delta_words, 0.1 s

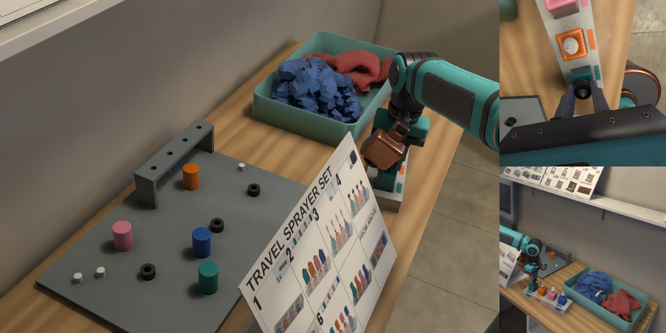R 350 718 915, 0 100 0, 95 0 -32, 28. Base. Camera 824, 3 63 78, 100 -5 0

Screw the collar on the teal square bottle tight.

R right 0 cw 34 close 6 B500500500
